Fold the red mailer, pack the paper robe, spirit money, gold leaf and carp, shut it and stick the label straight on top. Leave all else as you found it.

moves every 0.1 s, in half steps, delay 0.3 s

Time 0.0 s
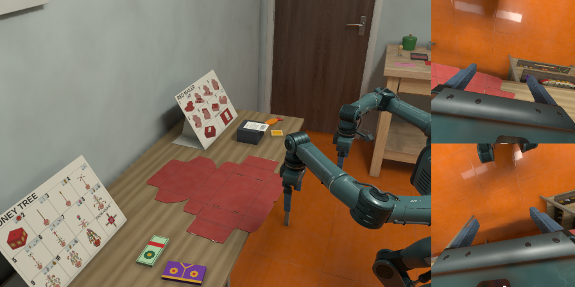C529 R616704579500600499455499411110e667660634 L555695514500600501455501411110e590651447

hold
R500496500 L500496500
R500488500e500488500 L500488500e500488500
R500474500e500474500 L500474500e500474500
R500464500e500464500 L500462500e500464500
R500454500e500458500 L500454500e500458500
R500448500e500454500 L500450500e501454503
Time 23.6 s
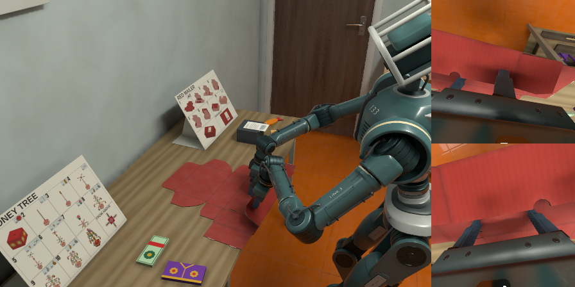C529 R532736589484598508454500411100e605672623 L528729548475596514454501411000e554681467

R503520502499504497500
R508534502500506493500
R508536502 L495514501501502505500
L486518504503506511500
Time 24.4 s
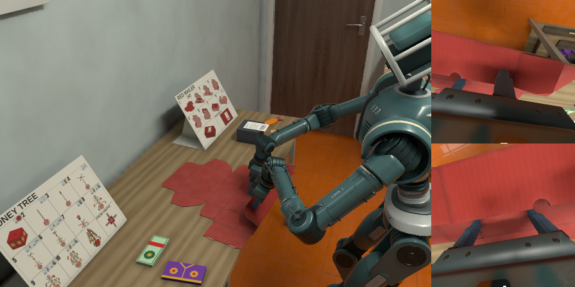C529 R532736589485599508453500412100e605672622 L528730549470594516451500413000e555681466

hold
R509538505 L507488492506500513500
R509540505 L524466484512500523500
L542466476
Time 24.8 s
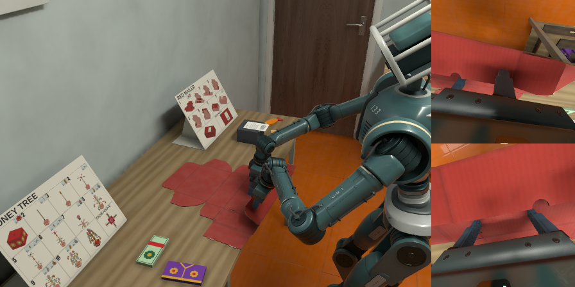C529 R532736589485599508453500412100e605673622 L528730549470594516451500413000e555681466

R509540508 L553476469
L556492452495498492500
L552510435492498486500e514488448
L528526428491500481500
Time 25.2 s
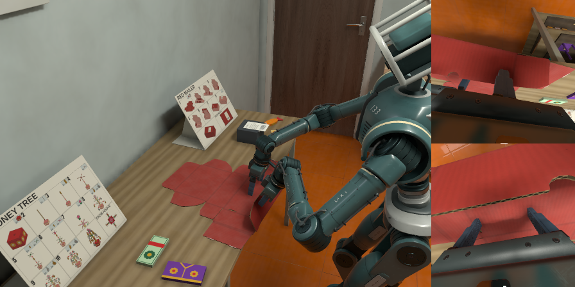C529 R532736589485599508453500412100e605672622 L536723543460589521451499413000e558681457

L501536427489500480500
L481540431489500480500
L473538440490500482500
L480524463493500489500
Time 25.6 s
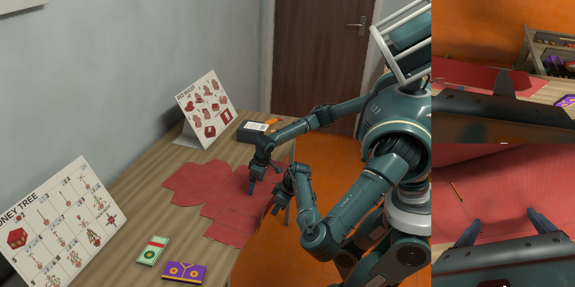C529 R532736589485599508453500412100e605672622 L543727528471595515452499412000e561678445

hold
hold
hold
hold
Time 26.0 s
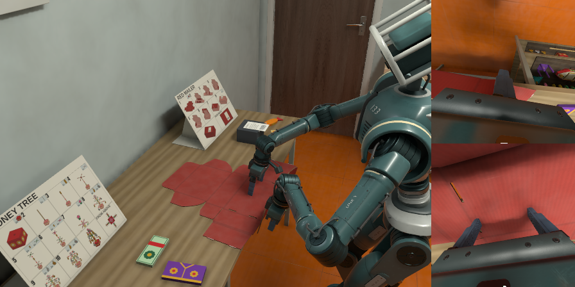C529 R532736589485599508453500412100e605672622 L539732519480597510452499413000e562674440

L496504502
L495506501
hold
L496504502
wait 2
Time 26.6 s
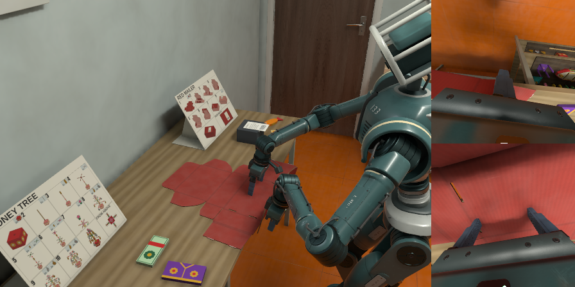C529 R532736589485599508453500412100e605672622 L539732520480597510452499413000e562675440

L520484544507500511500
L538468585514500524500
L528462591514500527500
L503466578514500524500e489522554
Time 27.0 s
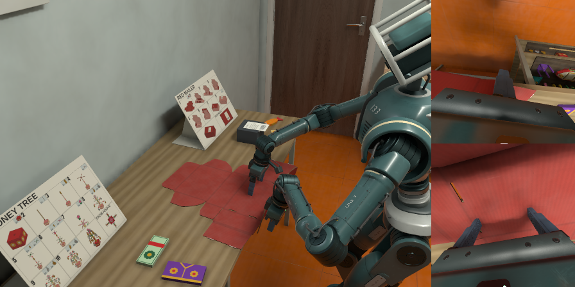C529 R532736589485599508453500412100e605672622 L541731523476596512452499412000e562676442

L472478560508500514500
L450492542502500504500
L443504534
L442514531499500495500
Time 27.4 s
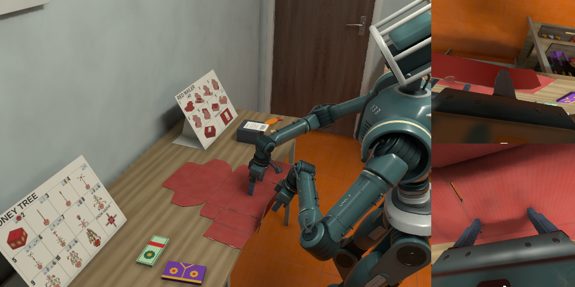C529 R532736589485599508453500412100e605672622 L542724540460589521452499412000e560682454

R508536507 L446528529491500483500
R506532506 L451534524486500476500
R506528506501504498500 L468530516490500482500
R504524505 L483520509495500492500
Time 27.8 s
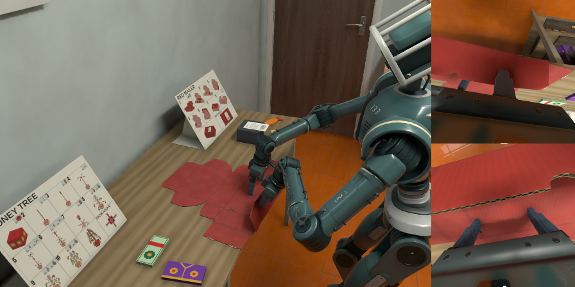C529 R532736589485599508453500412100e605672622 L531726547465592518452499412000e556681462

L491520504
L489524503499500497500
L488526505
L488530505498500496500
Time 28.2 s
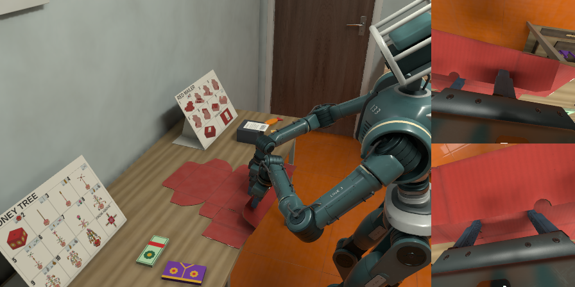C529 R532736590485599508452500412100e605672622 L527729549474596513452499412000e554681468

hold
L492526502
hold
hold
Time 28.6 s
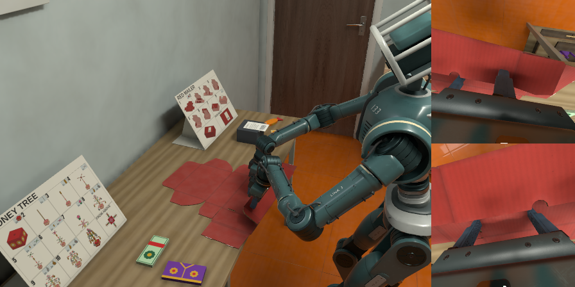C529 R532736590485598508452500412100e605672622 L526730549475596513451499413000e554681469

hold
hold
hold
hold
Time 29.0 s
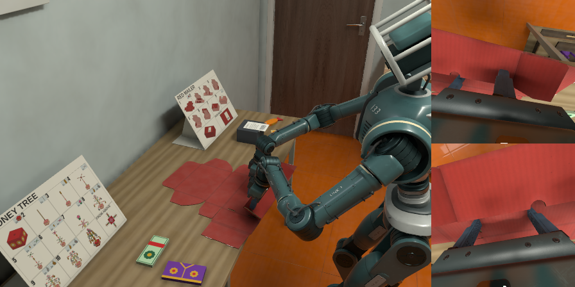C529 R532736590485599508452500412100e605672622 L526732550476596513451499413000e554681469

hold
hold
hold
hold
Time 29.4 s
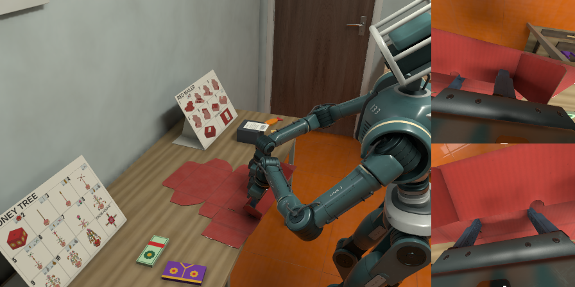C529 R532736590485599508452500412100e605672622 L525732550476596513451500413000e554681469

hold
R507528504 L498516499
R507532504 L497520501
L498524499
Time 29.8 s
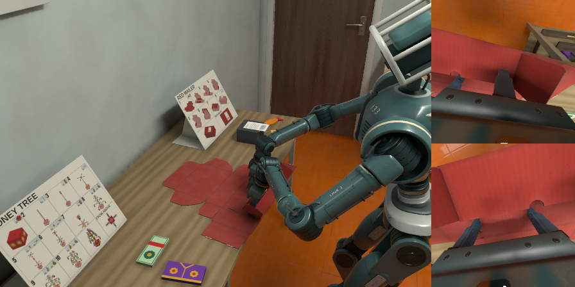C529 R532736590485599508452500412100e605672622 L525732550476596513451500413000e554681469

L498526499
hold
hold
hold
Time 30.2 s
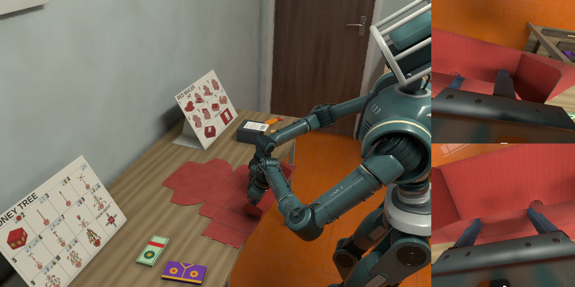C529 R532736590485598508452500413100e605672622 L525733550475596513452500413000e555681469

L498526499
L498528499
hold
hold
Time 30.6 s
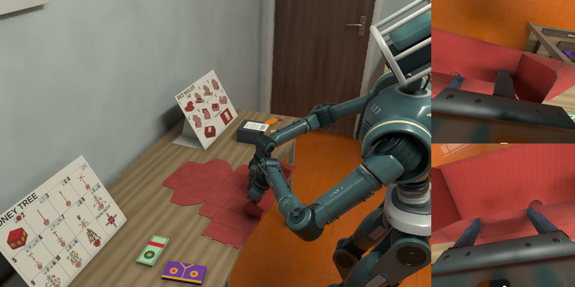C529 R532736590485598508452500413100e605673622 L525733550475596513452500412000e555681469

hold
R509538505 L509494493505502508500
R509542508501502494500 L520462486510506518500
L538454476509504519500e506492446
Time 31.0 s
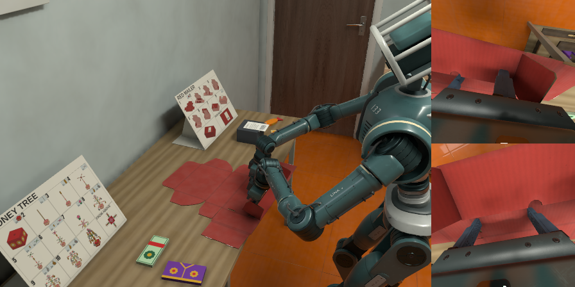C529 R532736590485598508452500413100e605673622 L525733550475596514452500412000e555681469

L553462469506502513500
L568482459
L574498449497500494500
L562516439492500486500
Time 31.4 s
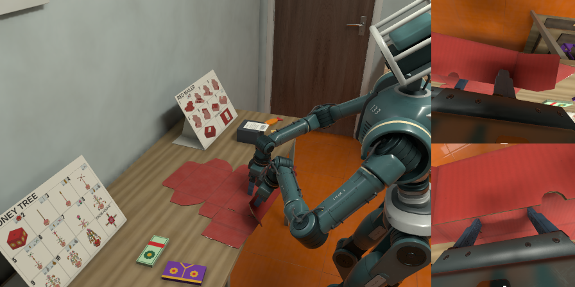C529 R532736590485599508452500413100e605673622 L533724545463590521449499414000e556680459

L545532431489500480500
L522542427485498477500
L504540430487500479500
L498526457492500486500
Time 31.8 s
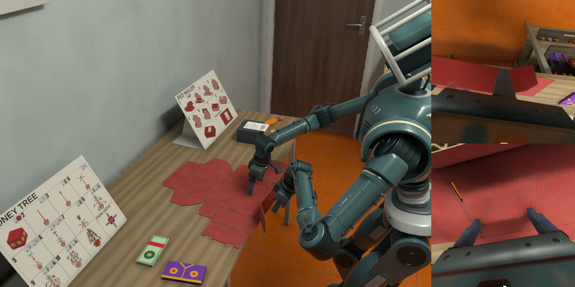C529 R532736590485599508452500413100e605673622 L546726532471594517449499414000e561680448

hold
hold
hold
L466508510
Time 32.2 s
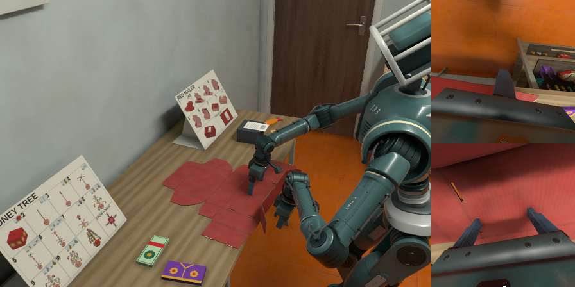C529 R532736590485599508452500413100e605673622 L547732522480597511449499414000e563677441

L435512520e480494523
L424510515
L423506508
L428504516
L433502530
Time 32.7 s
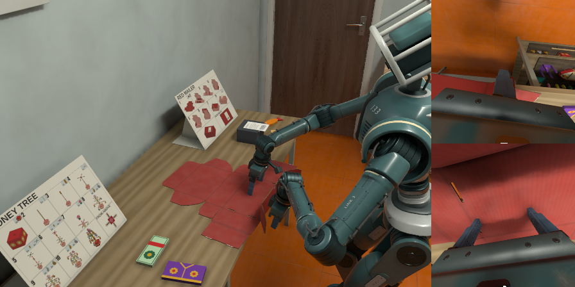C529 R532736590485599508452500413100e605672622 L539733524480597511449499414000e560676445

L445502546497500494500
L458502559493500489500
L479502567490500482500
L500504572488500477500
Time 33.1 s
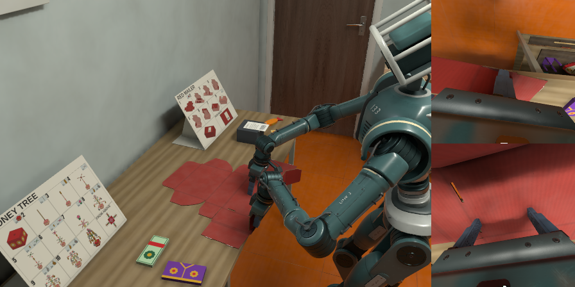C529 R532736590485599508452500413100e605672622 L524733529481598510449499414000e555676454

L523504567485500475500
L537502556485500475500
L526502534490500485500
L509504512496500495500
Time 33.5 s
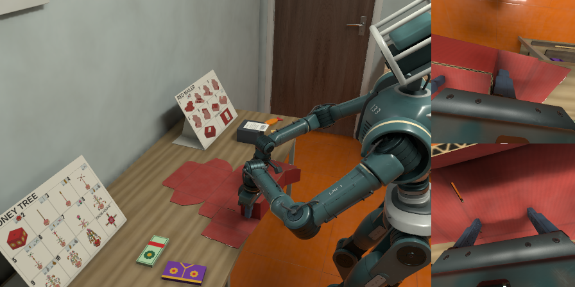C529 R532736590485599508451500413100e605672622 L522733543496600502449500414000e551677475

hold
L497504501
hold
hold
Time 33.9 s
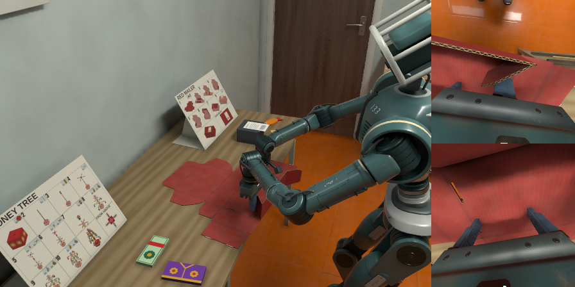C529 R532736590485599508451500413100e605672622 L527733549505600496449499414000e551677481

hold
L497506501
hold
hold
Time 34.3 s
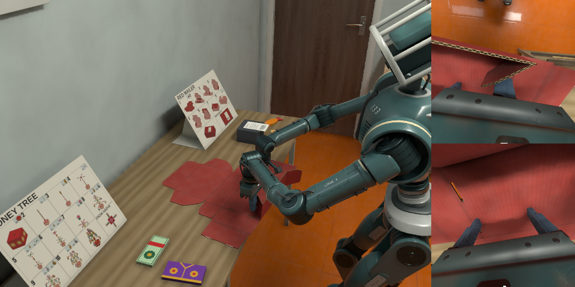C529 R532736590485599508451500413100e605672622 L527733549505600496449499414000e550677481

hold
L448494513510500515540
L398486524518500529540
L379486517519500527540e483474502
L377490504518500517538e484474504
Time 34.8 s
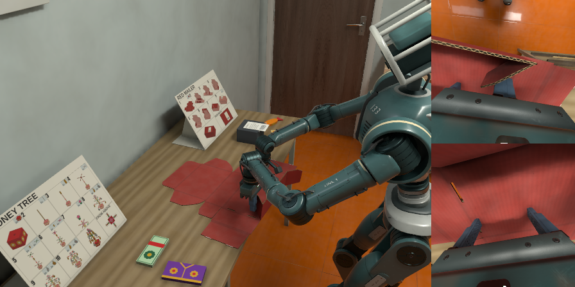C529 R532736590485599508451500413100e605672622 L526733549504600497449499414000e550676481

L375494491517500510500e484474511
L380500487517500507500
L400518488513500505500
L429534491507500504500
